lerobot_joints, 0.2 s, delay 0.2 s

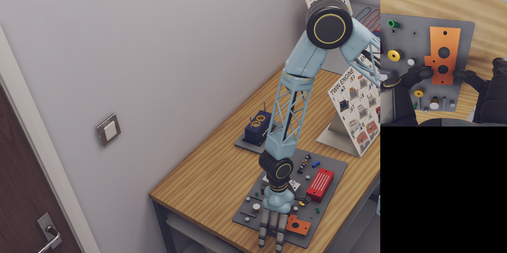R joints -18 44 20 125 -37 20 -33, 459 293 26, -6 -1 -100, -22 98 0, 42, tips 0 -35 159, 30 115 165, 0 30 161, -30 115 165. Torso joints 556. Camera -174 1180 1424, 58 -50 -65, -73 -66 -14
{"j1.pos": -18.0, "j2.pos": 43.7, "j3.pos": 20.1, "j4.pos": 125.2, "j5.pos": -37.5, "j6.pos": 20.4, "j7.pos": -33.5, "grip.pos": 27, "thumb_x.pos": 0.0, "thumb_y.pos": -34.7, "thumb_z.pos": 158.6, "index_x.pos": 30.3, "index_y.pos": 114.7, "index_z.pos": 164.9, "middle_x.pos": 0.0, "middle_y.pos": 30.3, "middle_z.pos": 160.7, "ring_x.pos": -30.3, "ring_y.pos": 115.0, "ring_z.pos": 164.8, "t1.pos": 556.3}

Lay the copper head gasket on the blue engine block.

{"j1.pos": -16.8, "j2.pos": 42.5, "j3.pos": 21.5, "j4.pos": 125.3, "j5.pos": -36.6, "j6.pos": 21.9, "j7.pos": -34.4, "grip.pos": 18, "thumb_x.pos": 0.0, "thumb_y.pos": -30.7, "thumb_z.pos": 157.0, "index_x.pos": 30.3, "index_y.pos": 114.4, "index_z.pos": 165.1, "middle_x.pos": 0.0, "middle_y.pos": 22.4, "middle_z.pos": 157.9, "ring_x.pos": -30.3, "ring_y.pos": 114.6, "ring_z.pos": 165.0, "t1.pos": 556.4}
